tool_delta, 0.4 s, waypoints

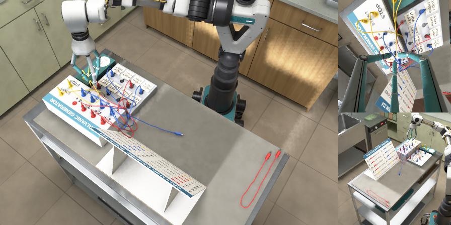R -300 915 759, 0 99 -12, 100 -1 -3, 22, tips 0 -17 200, 15 9 200, -15 9 200. Base. Camera 1157, 1 84 55, 100 -1 0

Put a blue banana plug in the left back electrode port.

R449658514491504551499t500500500i500500500m500500500 B500500500
